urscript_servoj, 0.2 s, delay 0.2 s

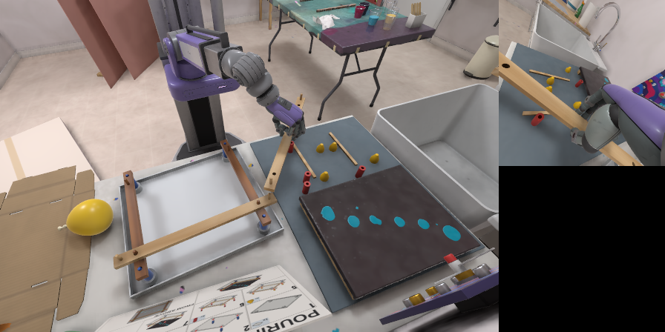R joints -10 103 98 26 -73 -43, 669 202 146, 3 3 -100, 62 79 4, 23, tips 15 27 121, 23 65 123, 6 65 123, -8 30 72, -16 29 65. Torso joints 513. Base. Camera 1147 -75 639, -62 19 -76, 32 95 -3
servoj([-0.1759, 1.7965, 0.098, 0.4530, -1.2737, -0.7495])
rq_move(193)
set_thumb([0.015, 0.027, 0.121])
set_index([0.023, 0.065, 0.123])
set_middle([0.006, 0.065, 0.123])
set_ring([-0.008, 0.030, 0.072])
set_little([-0.016, 0.029, 0.065])
set_torso([0.513])
set_base([0.000, 0.000, 0.0000])

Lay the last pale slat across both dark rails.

servoj([-0.0304, 1.8328, 0.057, 0.3873, -1.2689, -0.6452])
rq_move(233)
set_thumb([0.017, 0.046, 0.115])
set_index([0.022, 0.053, 0.120])
set_middle([0.006, 0.055, 0.119])
set_ring([-0.008, 0.030, 0.070])
set_little([-0.015, 0.029, 0.067])
